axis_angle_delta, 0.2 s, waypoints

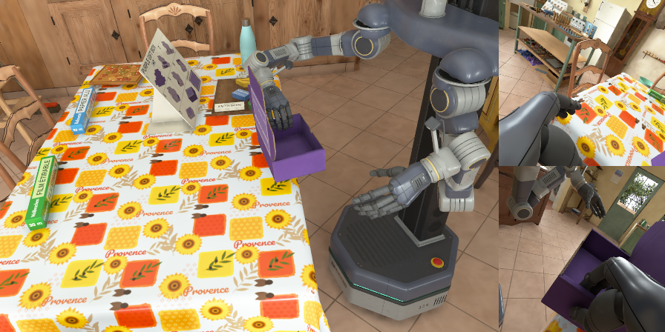R 425 -123 854, -16 28 -95, 3 96 28, 4, tips 16 33 124, 23 53 125, 4 52 125, -13 51 122, -29 51 109. L 394 321 929, 57 -65 -50, -75 -66 0, 96, tips 15 12 123, 21 -106 124, 4 -106 125, -12 -107 122, -28 -105 102. Base. Camera 826 941 1593, -18 -76 -62, -95 30 -8

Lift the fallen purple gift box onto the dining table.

right position: 2.8 2.3 0.0; rotation: -0.01 -0.44 -0.90 3.9; gripper: 0.0; thumb: -0.3 2.6 -1.0; index: -0.4 -1.7 -0.8; middle: 0.0 -0.4 -0.2; ring: 0.0 -0.2 -0.1; little: 0.1 -0.2 -0.1
left thumb: 0.0 0.0 0.0; index: 0.0 0.0 0.0; middle: 0.0 0.0 0.0; ring: 0.0 0.1 0.0; little: 0.0 0.1 0.0
base: 0.0 0.1 0.0
